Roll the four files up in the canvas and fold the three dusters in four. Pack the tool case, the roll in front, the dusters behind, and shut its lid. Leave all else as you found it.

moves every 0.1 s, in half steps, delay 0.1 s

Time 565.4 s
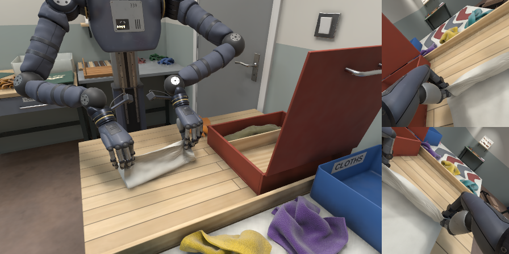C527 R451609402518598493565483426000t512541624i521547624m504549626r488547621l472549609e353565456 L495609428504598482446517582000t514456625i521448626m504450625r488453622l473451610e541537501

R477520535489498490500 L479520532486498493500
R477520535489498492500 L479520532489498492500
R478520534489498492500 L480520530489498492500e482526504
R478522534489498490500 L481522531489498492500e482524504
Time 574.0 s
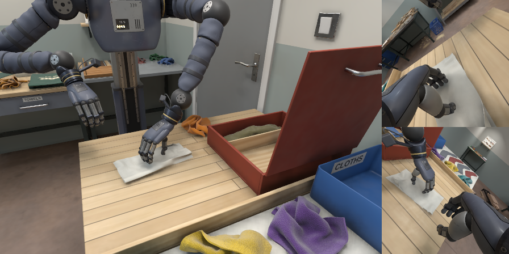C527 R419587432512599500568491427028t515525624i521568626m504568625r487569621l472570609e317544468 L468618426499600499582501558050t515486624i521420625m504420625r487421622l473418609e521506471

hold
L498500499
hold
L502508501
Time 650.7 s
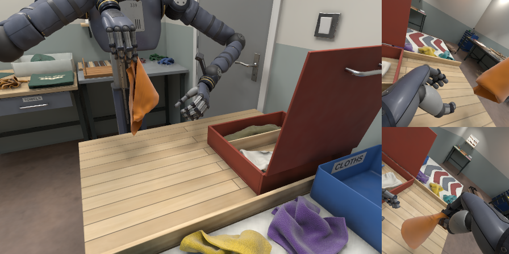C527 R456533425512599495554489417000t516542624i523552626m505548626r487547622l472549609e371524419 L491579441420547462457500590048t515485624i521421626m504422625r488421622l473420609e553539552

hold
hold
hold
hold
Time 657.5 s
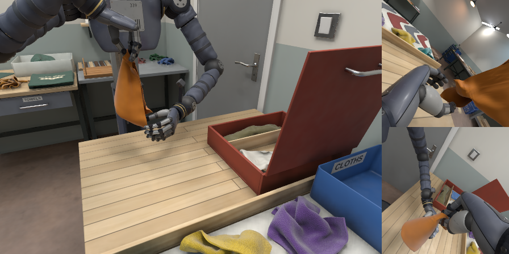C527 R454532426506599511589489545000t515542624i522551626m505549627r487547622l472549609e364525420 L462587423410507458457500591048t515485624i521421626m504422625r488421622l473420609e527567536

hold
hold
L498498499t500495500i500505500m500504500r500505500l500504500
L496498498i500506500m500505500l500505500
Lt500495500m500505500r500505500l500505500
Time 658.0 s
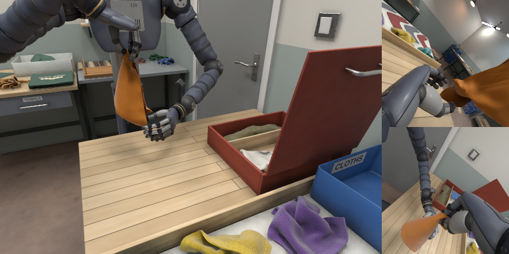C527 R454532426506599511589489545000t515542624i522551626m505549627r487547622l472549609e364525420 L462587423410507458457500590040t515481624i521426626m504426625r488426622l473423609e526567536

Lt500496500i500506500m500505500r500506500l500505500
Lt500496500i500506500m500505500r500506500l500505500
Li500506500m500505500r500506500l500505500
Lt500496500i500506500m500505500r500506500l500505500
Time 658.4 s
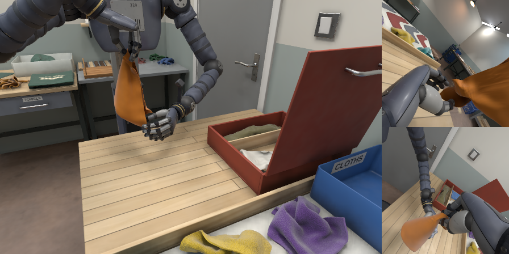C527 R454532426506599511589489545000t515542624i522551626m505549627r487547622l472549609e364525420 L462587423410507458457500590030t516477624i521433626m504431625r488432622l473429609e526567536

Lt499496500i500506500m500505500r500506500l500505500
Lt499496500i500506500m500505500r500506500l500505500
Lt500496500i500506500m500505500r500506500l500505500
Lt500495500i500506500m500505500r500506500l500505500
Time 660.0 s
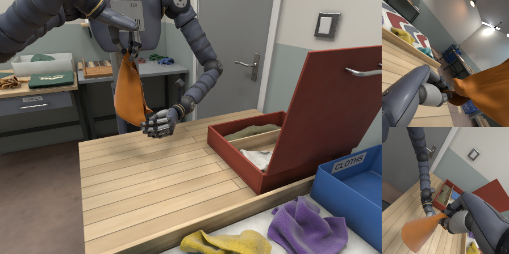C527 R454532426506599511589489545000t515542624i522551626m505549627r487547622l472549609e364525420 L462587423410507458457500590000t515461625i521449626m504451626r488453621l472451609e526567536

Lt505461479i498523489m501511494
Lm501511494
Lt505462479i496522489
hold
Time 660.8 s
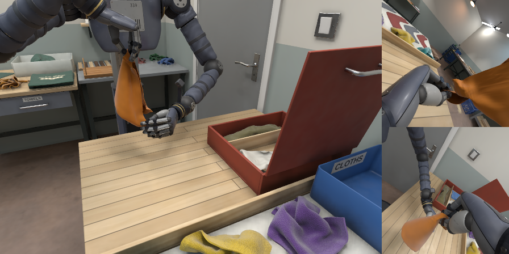C527 R454532426506599511589489545000t515542624i522551626m505549627r487547622l472549609e364525420 L462587423410507458457500590000t515458624i522449626m504453625r488453621l472451609e526567536

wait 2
R496500498500506500500 L505496503500500496500
R493500496500512500500 L512492507503500490500
R488500496500516500500 L516490508507500486500
R487500495501516503500 L518488509508500484500
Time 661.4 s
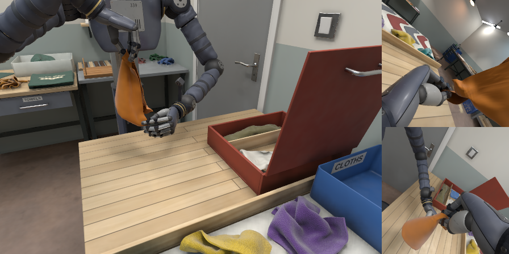C527 R453532426507599511591489539000t515542624i522551626m505549627r487547622l472549609e361525421 L463586424410512458457500590000t515458624i522449626m504453625r488453621l472451609e529566537

R485502494501518503500 L519488510507500483500
R488504493502520501500 L519486512508500481500
R486504493502522501500e467492507 L521484511508500480500
R486504493501524503500e467492507 L521480511509500478500
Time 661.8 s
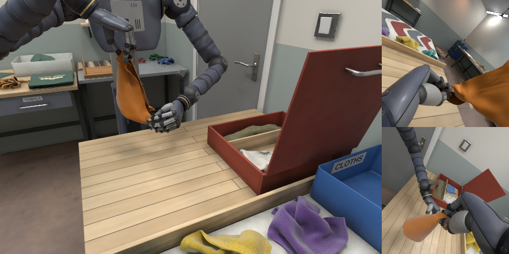C527 R450533424507599511597490524000t515542624i522551626m505549627r487547622l472549609e355524422 L468583427413529459457500590000t515458624i522449626m504454625r488453621l472451609e534562540

R483506493501526503500 L521480511511500479500
R485508494502526501500 L520480513511500479500
R486508493501526503500 L520478513510500476500t504464480
R486510493501528503500 L520474513511500474500
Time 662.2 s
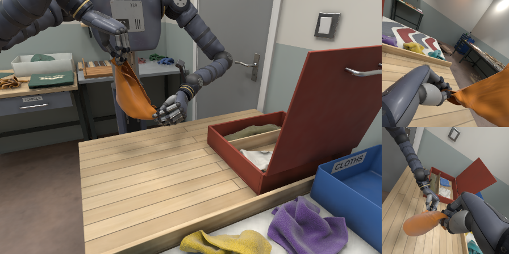C527 R447534423508599510600492505000t515542624i522551626m505549627r487547622l472549609e349524424 L473580429420546462457500590000t516457624i522449626m504454625r488453621l472451609e540557540

R486510493501530503500 L521474511511500474500
R486512493502530501500 L521474511511502474500e533462481
R488512493502528501500 L519472512511502474500e532460478
R489514492501528503500 L519472512514500473500
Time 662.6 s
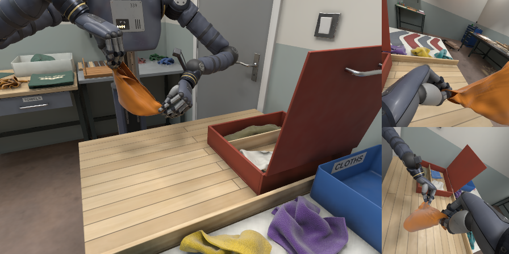C527 R444537421508599509598493483000t515542624i523551626m505549627r487547622l472549609e344524427 L478575432430564467457501590000t516457624i522448626m504454625r488453621l472451609e546549537

R490514493501530503500 L517470511514500473500
R489516494501530503500 L517470511511500474500
R489516494501530503500 L515470510511500474500
R491516495501528503500 L513470509511500474500
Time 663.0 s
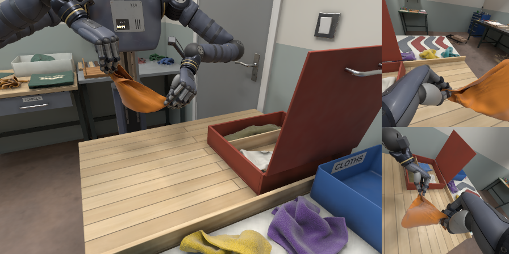C527 R442540420508599508593495464000t515542624i523551626m505549627r487547622l472549609e341524428 L482570435442577472457500590000t516456624i522448626m504454625r488453621l472451609e550543532

R494516495501528503500 L511468510511502474500
R494518495501528503500 L511470510513502475500
R496518495501528503500 L511470508513500475500
R497518496501526503500 L510470507510500476500
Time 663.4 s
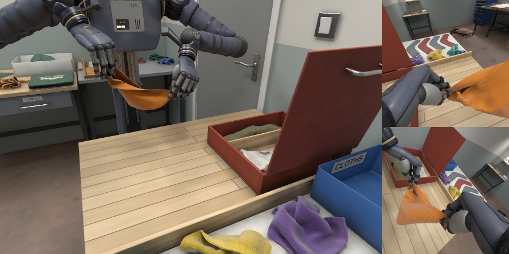C527 R441544418508599507584497445000t516543624i523551626m505549626r487547622l472549609e340525429 L485564437458588480458500591000t516456624i522448626m504454625r488453621l472451609e551538524

R497518496501526503500 L506472505509500478500
R496516498499524502500 L506472505511500479500
R498514499500522500500 L504474505511500479500
R501516498502522501500 L504476505508500480500
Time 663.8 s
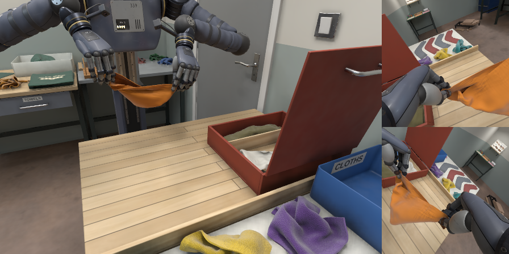C527 R440547418508599506572498431000t516543624i523551626m505549626r487547622l472549609e342527429 L487558439473595487457500590000t516455624i522447626m504454625r488453621l472451609e550534515

R501516498501520503500 L503478504508500481500e495472461
R501514498501518503500 L503478504508500484500i496525488e495474463
R502510501500516500500 L503480504507500486500
R502510501500514500500 L501484503507500488500
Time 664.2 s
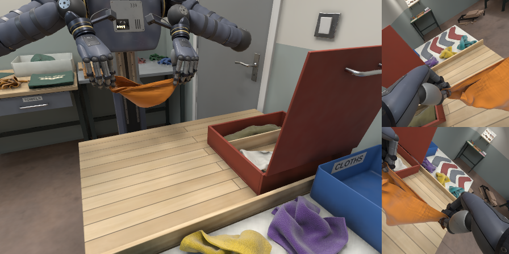C527 R440551417509599506560499420000t516543624i523551626m505548626r487547622l472549609e345529429 L488553440487599494457500591000t516454623i522447627m504455624r488453621l472451609e549529507

L501490503
hold
hold
L500498500
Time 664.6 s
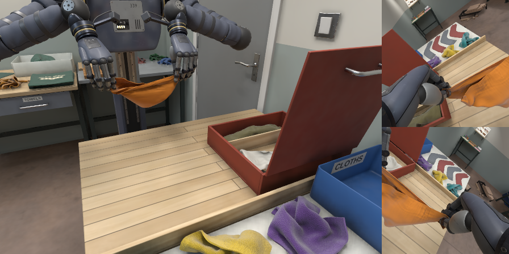C527 R440551417509599506557499418000t516543624i523552626m505548626r487547622l472549609e345530429 L488552440490599495457500590000t516454623i522447627m504455624r488453621l472451609e549528506

hold
hold
L500500500
hold
hold
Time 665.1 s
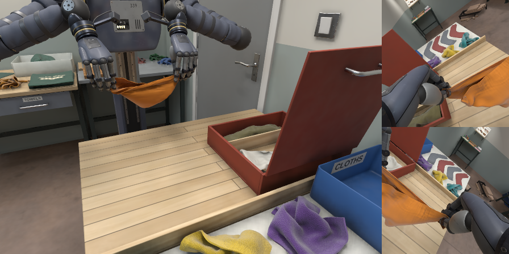C527 R440551417509599506557500418000t516543624i523552626m505548626r487547622l472549609e345530429 L488552440490599495457500590000t516454623i522447627m504455624r488453621l472451609e549528506

hold
hold
hold
hold
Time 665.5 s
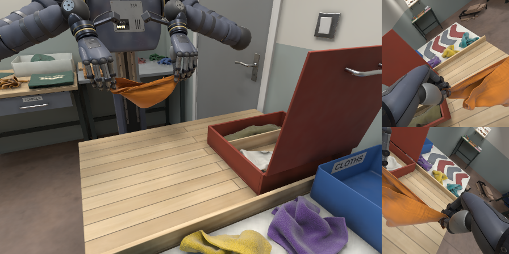C527 R440551417509599505557500418000t516543624i523552626m505548626r487547622l472549609e345530429 L488552440490599495457500590000t516454623i522447627m504455624r488453621l472451609e549528506

hold
hold
hold
hold
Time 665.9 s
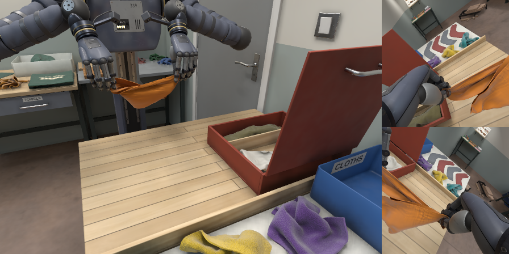C527 R440551417509599505557500418000t516543624i523552626m505548626r487547622l472549609e345530429 L488552440490599495457500590000t516454623i522447627m504455624r488453621l472451609e549528506

hold
hold
hold
hold
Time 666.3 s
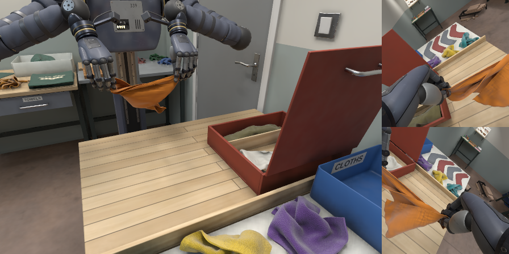C527 R440551417509599505557500418000t516543624i523552626m505548626r487547622l472549609e345530429 L488552440490599495457500590000t516454623i522447627m504455624r488453621l472451609e549528506

hold
hold
hold
hold
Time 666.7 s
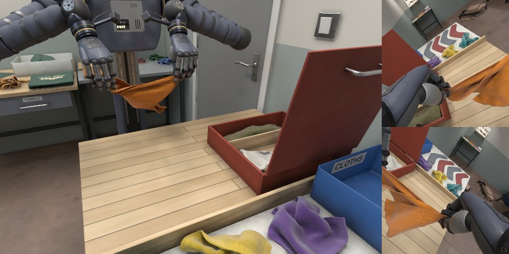C527 R440551417509599505557500418000t516543624i523552626m505548626r487547622l472549609e345530429 L488552440490599495457500590000t516454623i522447627m504455624r488453621l472451609e549528506

hold
hold
hold
hold
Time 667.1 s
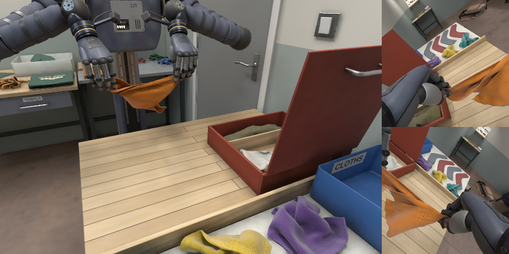C527 R440551417509599505557500418000t516543624i523552626m505548626r487547622l472549609e345530429 L488552440490599495457500590000t516454623i522447627m504455624r488453621l472451609e549528506

hold
hold
hold
hold
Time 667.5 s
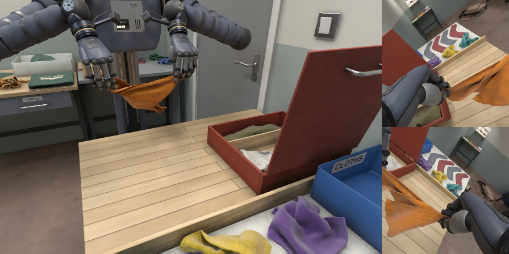C527 R440551417509599505557500418000t516543624i523552626m505548626r487547622l472549609e345530429 L488552440490599495457500590000t516454623i522447627m504455624r488453621l472451609e549528506

hold
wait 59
R500494500t504532482 L500492500
R498488499t503523488i497487494m500495495r500505501l499505501 L498484499
R498480499t500498498i499507500m499515501r499517502l498517502 L496474498
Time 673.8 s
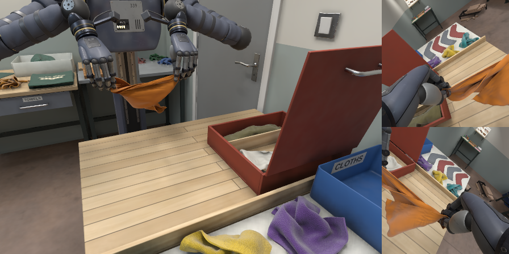C527 R440550417509599506557500418000t516544623i522553626m505549626r487550622l472552610e346530428 L488549440490599495457500590000t516454623i522447627m504455624r488453621l472451609e549528505

R498476499t499477501i499521500m499522499r499524501l499524501 L496470498
R498472499t499470502i499524499m499525500r500523500l500524499 L496466500
R498470499t500471501i499522498m500515498r501514499l502516498 L496464498
R497470501t500487500i499511499m500511499r501509499 L496464500
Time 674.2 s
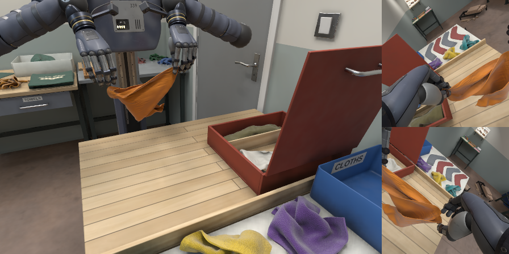C527 R440545417509599505557499418041t515518624i521575626m504573625r487574623l471577610e347527427 L487543440490599495457500590000t516454623i522447627m504455624r488453621l472451609e548525501

R497474501t500497500i500503500m500505500r501505499l501504499 L496466498e503466486
R498478499 L496472498e507460490
R500480500 L498476499e505462491
R500484500 L497480501t504468482e504472493
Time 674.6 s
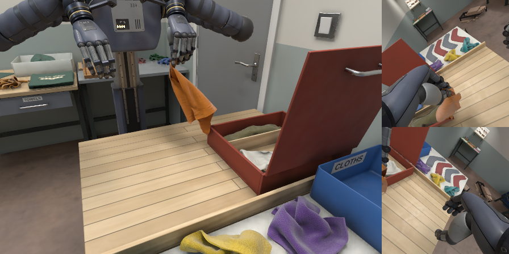C527 R440540417509599505557499418048t515515624i521579625m504578625r488579622l472580609e348525425 L487537439490599495457500590000t516454623i522447627m504455624r488453621l472451609e548517499

R500488500 L500484500e504476497
R498492499 L500490500e504478500
R500494500 L500494500e503480499
Le501488498
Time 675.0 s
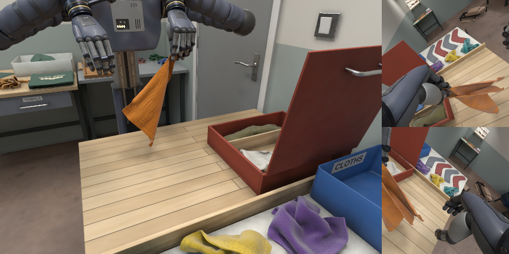C527 R439538417509599505557500418048t515515624i521579625m504578625r488579622l472581609e348524425 L486534439490599495457500590000t516454623i522446627m504455624r488453621l472451609e549513498

hold
R500500500
hold
hold
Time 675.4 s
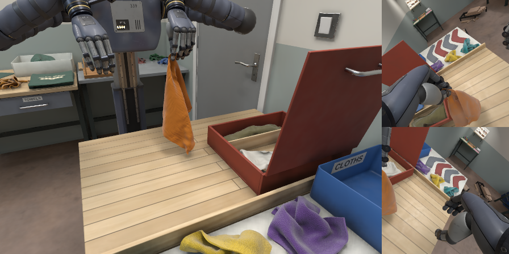C527 R440538417509599505557500418048t515515624i521579625m504578625r488579622l472581609e348524425 L487534439490599495457500590000t516454623i522446627m504455624r488453621l472451609e550512498

hold
hold
hold
hold
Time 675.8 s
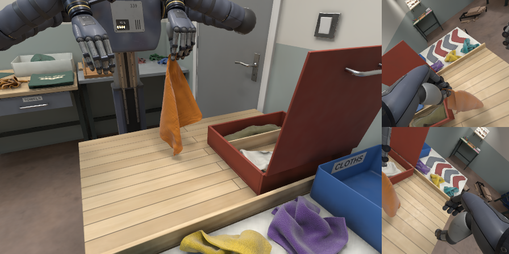C527 R440538417509599505557500418048t515515624i521579625m504578625r488579622l472581609e348524425 L487534439490599495457500590000t516454623i522446627m504455624r488453621l472451609e550512498

hold
hold
hold
hold
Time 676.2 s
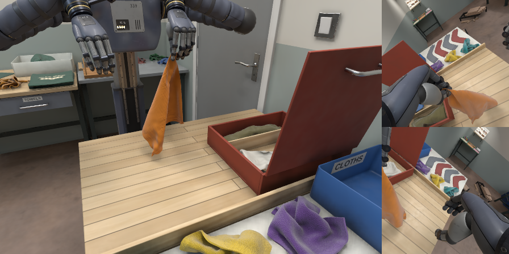C527 R439538417509599505557500418048t515515624i521579625m504578625r488579622l472581609e348524425 L487534439490599495457500590000t516454623i522446627m504455624r488453621l472451609e550512498

R496504498503500499500 L497498501499508497500
R491510495505500496500 L496498500499516497500
R486516493506500492500e462502521 L495496502499524497500
R483522489508498489500e454504528 L492496503497530496500
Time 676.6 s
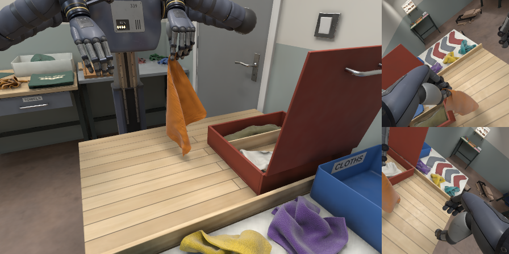C527 R438540416511599509558500418048t515515624i521579625m504578625r488579622l472581609e344525427 L486534439491600496467501594000t516454623i522446627m504455624r488453621l472451609e551512500

R483524489509498487500e450504530 L490496502497532496500
R483526489508498489500 L490498502496532498500
R482524486508498489500 L493496501496532498500
R483524489509498487500 L493496501499534497500
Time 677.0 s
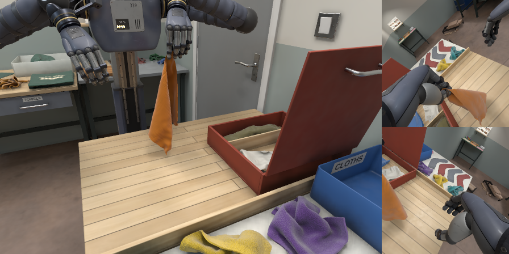C527 R434545413521596516559501419048t515515624i521579625m504578625r488579622l472581609e334525433 L484533439493600495494504600000t516454623i522446627m504455625r488453621l472451609e553512504

R483524489507498486500 L493496501499534497500
R485526490508498489500 L490498502497532496500
R487526491508496489500 L490498502497532496500
R489526492508496489500 L493496501497534496500
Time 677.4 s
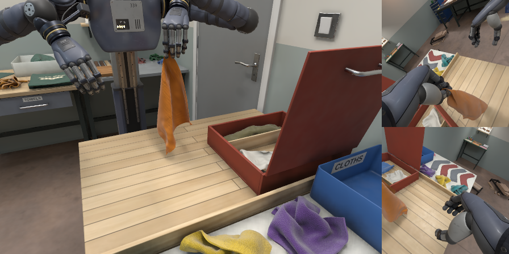C527 R432551411529593523561500421048t515515624i521579625m504578625r488579622l472581609e327525439 L482532439495600496519505598000t516453623i522446627m504455625r488453621l472451609e554512506

R491526491508498489500 L495496502498534499500
R492524494511498488500 L495498502498532499500
R492524494511498488500 L495498502498532499500
R494524495508496489500 L495498502497534501500
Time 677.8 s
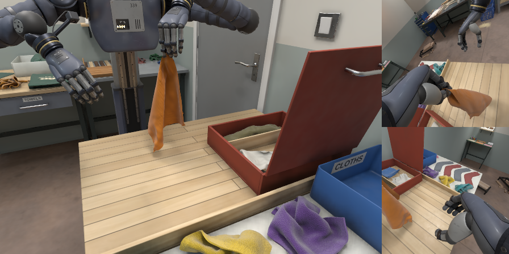C527 R430556410537588530563501422048t515515624i521579625m504578625r488579622l472581609e323525443 L481532440495600496542506591000t516453623i522446627m504455625r488453621l472451609e555513508

R494524495508496489500 L495498502497534501500
R497524494511498488500 L496498500498532499500
R498524495511498488500 L496498500500532500500
R497524496510496489500 L495498502500534500500
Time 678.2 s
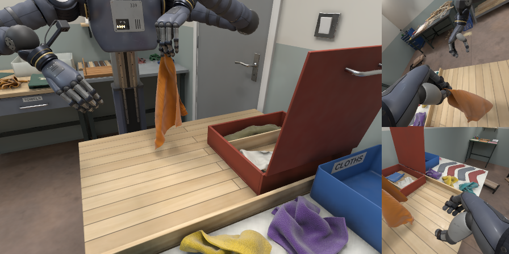C527 R430560409543583537564501423048t515515624i521579625m504578625r488579622l472581609e321526445 L480531440494600496560507579000t516453623i522446627m504455625r488453621l472451609e555514509

R497526496510496489500 L495498502498534499500
R499526497508496489500 L495498502498534499500
R499526497509496487500 L495500502498534499500
R500524496510498489500 L496500503498532499500
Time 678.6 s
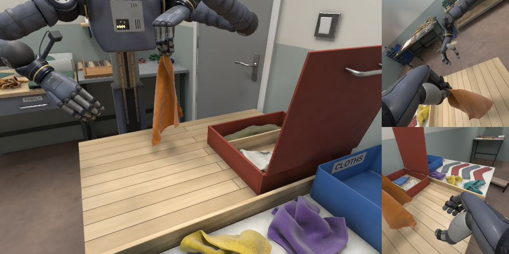C527 R430566409548576544567501426048t515515624i521579625m504578625r488579622l472581609e321529447 L479531440493600496578507562000t516453623i522446627m504455625r488453621l472451609e554515507

R500524496510498489500 L496500503498532499500
R501524498508496489500 L495498502500534500500e492498485
R501524498508498489500 L495498502500534500500
R503522499509498491500 L495498502500532500500
